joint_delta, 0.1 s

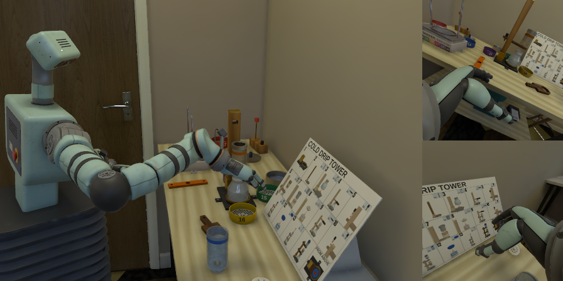R joints -15 87 27 115 69 -80 143, 466 -542 1049, 64 16 -75, 20 -98 -4, 42, tips 13 2 105, 13 76 106, 6 36 62. L joints -4 16 -36 132 27 -52 88, 334 -22 876, 8 -92 -39, -99 -13 11, 81, tips 13 10 103, 18 -89 104, 3 -90 105. Torso joints 238. Base. Camera -231 -1347 1570, 53 77 -35, 83 -56 0

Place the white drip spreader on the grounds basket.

R454425520489443541424498t500502500i500497500m500500500 L500501501500501501500500 B500500500
